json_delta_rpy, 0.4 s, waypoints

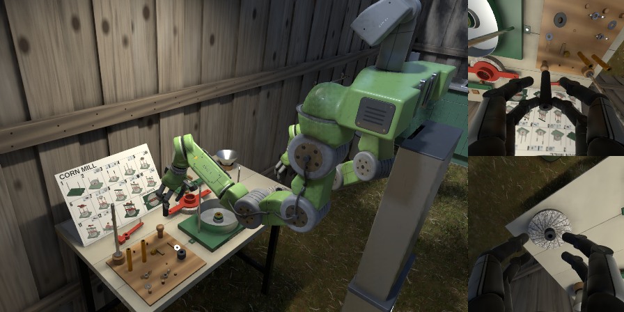R 456 -375 130, 12 -7 -99, 50 86 0, 52, tips 19 -34 147, 18 34 147, -18 34 147, -18 -34 147. L 601 231 215, 30 5 -95, -16 99 0, 40, tips 19 28 147, 18 -28 146, -18 -16 144, -18 16 144. Base. Camera -198 866 932, 55 -69 -46, -76 -65 7

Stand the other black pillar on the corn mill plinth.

{"right": {"position": {"x": 0.1, "y": 0.3, "z": 0.1}, "thumb": {"thumb_x": -0.8, "thumb_y": -0.4, "thumb_z": 0.0}, "index": {"index_x": 0.0, "index_y": -0.2, "index_z": 0.4}, "middle": {"middle_x": 0.0, "middle_y": -0.1, "middle_z": 0.1}, "ring": {"ring_x": 0.0, "ring_y": 0.1, "ring_z": 0.1}}, "left": {"position": {"x": -29.6, "y": -51.6, "z": 80.2}, "rotation": {"roll": 0.0, "pitch": 0.3, "yaw": -4.6}, "thumb": {"thumb_x": 0.0, "thumb_y": -0.1, "thumb_z": 0.0}, "index": {"index_x": 0.0, "index_y": -0.3, "index_z": 0.0}, "middle": {"middle_x": 0.0, "middle_y": 13.2, "middle_z": -5.5}, "ring": {"ring_x": 0.0, "ring_y": -13.3, "ring_z": -5.6}}, "base": {"forward": 0.1, "left": 0.0, "turn_left": 0.0}}
